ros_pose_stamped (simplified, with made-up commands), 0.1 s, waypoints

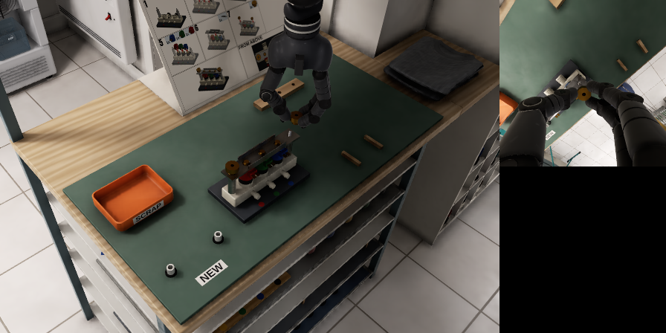R 710 -95 163, -4 -3 -100, -81 -58 4, 12, tips 0 -19 176, 15 16 178, -15 15 177. Base. Camera 297 534 785, 44 -54 -72, -75 -66 4
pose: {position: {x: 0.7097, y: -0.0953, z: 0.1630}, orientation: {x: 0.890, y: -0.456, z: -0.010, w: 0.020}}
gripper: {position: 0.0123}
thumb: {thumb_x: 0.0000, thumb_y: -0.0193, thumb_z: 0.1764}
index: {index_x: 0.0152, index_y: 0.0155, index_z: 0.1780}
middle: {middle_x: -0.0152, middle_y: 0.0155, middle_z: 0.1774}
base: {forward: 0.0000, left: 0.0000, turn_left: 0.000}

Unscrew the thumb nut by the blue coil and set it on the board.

pose: {position: {x: 0.6919, y: -0.0978, z: 0.1680}, orientation: {x: 0.855, y: -0.518, z: -0.012, w: 0.019}}
gripper: {position: 0.0001}
thumb: {thumb_x: 0.0000, thumb_y: -0.0058, thumb_z: 0.1709}
index: {index_x: 0.0152, index_y: 0.0045, index_z: 0.1740}
middle: {middle_x: -0.0152, middle_y: 0.0064, middle_z: 0.1742}
base: {forward: -0.0001, left: -0.0001, turn_left: 0.000}
